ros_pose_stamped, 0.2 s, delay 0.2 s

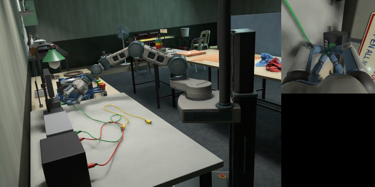R 844 68 58, 64 46 -61, 76 -33 56, 17, tips 0 -19 154, 16 0 153, 0 17 153, -17 0 153. Base. Camera 61 1387 502, 23 -93 -29, -97 -21 -10
pose: {position: {x: 0.8437, y: 0.0682, z: 0.0584}, orientation: {x: 0.687, y: 0.579, z: 0.437, w: 0.037}}
gripper: {position: 0.0169}
thumb: {thumb_x: 0.0000, thumb_y: -0.0189, thumb_z: 0.1540}
index: {index_x: 0.0164, index_y: 0.0000, index_z: 0.1533}
middle: {middle_x: 0.0000, middle_y: 0.0169, middle_z: 0.1532}
ring: {ring_x: -0.0168, ring_y: 0.0000, ring_z: 0.1534}
base: {forward: 0.0000, left: 0.0000, turn_left: 0.000}

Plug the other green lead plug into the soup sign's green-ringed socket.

pose: {position: {x: 0.8440, y: 0.0676, z: 0.0569}, orientation: {x: 0.688, y: 0.578, z: 0.437, w: 0.036}}
gripper: {position: 0.0000}
thumb: {thumb_x: 0.0000, thumb_y: 0.0004, thumb_z: 0.1445}
index: {index_x: -0.0110, index_y: 0.0000, index_z: 0.1373}
middle: {middle_x: 0.0000, middle_y: -0.0102, middle_z: 0.1371}
ring: {ring_x: 0.0112, ring_y: 0.0000, ring_z: 0.1369}
base: {forward: -0.0001, left: 0.0000, turn_left: 0.000}
